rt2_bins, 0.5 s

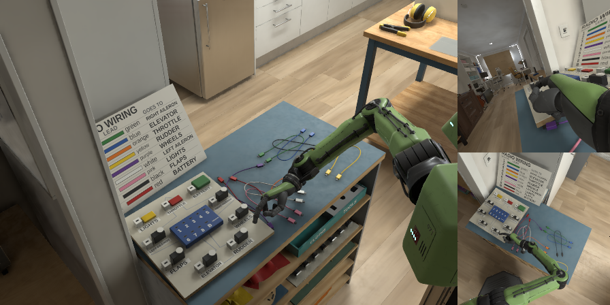R 410 -264 927, 16 85 -51, 96 -1 28, 0, tips 33 79 94, 29 110 121, 5 41 64, -10 38 59. Base. Camera 562 558 1941, -3 -75 -66, -100 7 -4

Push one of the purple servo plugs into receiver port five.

0 110 96 134 98 106 185 255 128 128 128 128 128 128 128 128 128 128 128 128 128 128 128
